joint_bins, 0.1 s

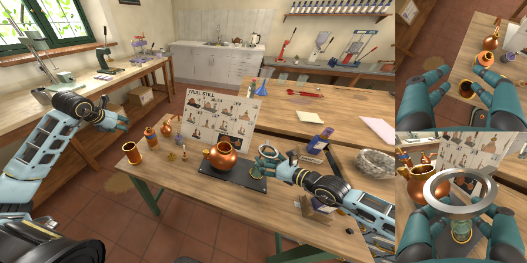R joints 69 69 -94 112 -107 5 -89, 543 -150 122, 63 66 -41, 72 -70 -1, 35, tips 19 -26 131, 19 26 131, -19 26 131, -19 -26 131. L joints -2 61 26 116 -125 91 -66, 477 481 219, 55 15 -82, 26 -97 0, 40, tips 19 28 131, 19 -28 131, -19 -28 131, -19 28 131. Torso joints 680. Base. Head 16 41. Camera 134 24 588, 72 21 -66, 27 -96 0

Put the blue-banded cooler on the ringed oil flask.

141 135 112 133 149 123 109 82 128 128 128 128 128 128 128 128 128 128 128 128 137 133 114 125 128 124 134 91 128 128 128 128 128 128 128 128 128 128 128 128 128 128 128 128 128 128
